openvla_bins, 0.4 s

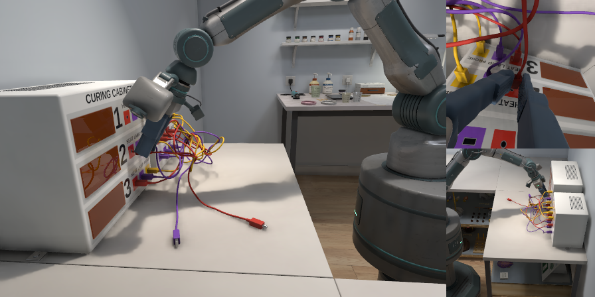R -179 3 635, -47 85 23, -8 22 -97, 13. Base. Camera 314, -3 -95 -30

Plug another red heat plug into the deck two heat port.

122 128 129 128 126 129 0 128 128 128
